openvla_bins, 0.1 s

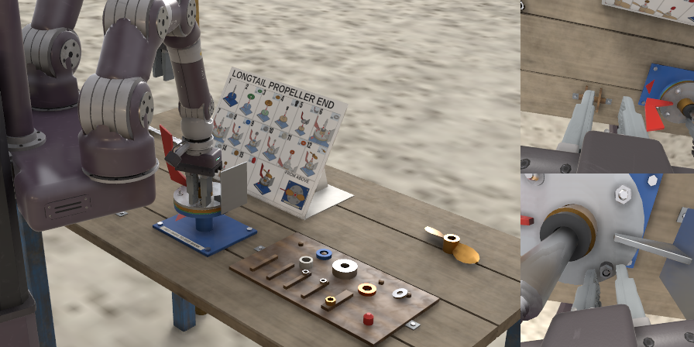R -137 58 1868, 0 91 42, 92 16 -36, 22. L -242 -250 2059, 0 91 42, 71 30 -64, 30. Base. Camera 945, 0 -91 -42

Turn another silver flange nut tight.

129 128 128 129 87 110 59 128 128 128 128 128 128 82 128 128 128
